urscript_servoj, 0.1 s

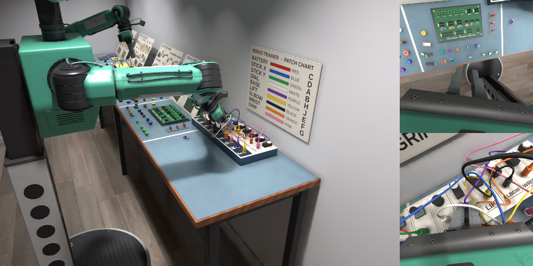R joints 90 10 -119 81 -134 72 -67, 736 -54 67, 66 -26 -71, -38 -93 -1, 10. L joints 121 88 -96 126 -70 95 -157, 411 396 343, 13 -21 -97, -33 -93 16, 19. Torso joints 693. Base. Camera 27 -1152 669, 40 80 -44, 90 -44 0
servoj([1.5663, 0.1700, -2.0762, 1.4158, -2.3372, 1.2482, -1.1687]) # right
rq_move(232) # right
servoj([2.1131, 1.5303, -1.6804, 2.1920, -1.2217, 1.6637, -2.7425]) # left
rq_move(211) # left
set_torso([0.693])
set_base([0.000, 0.000, 0.0000])

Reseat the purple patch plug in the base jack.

servoj([1.5634, 0.1718, -2.0762, 1.4154, -2.3351, 1.2433, -1.1699]) # right
rq_move(255) # right
servoj([2.1142, 1.5318, -1.6795, 2.1933, -1.2210, 1.6647, -2.7420]) # left
set_base([0.000, 0.000, 0.0001])
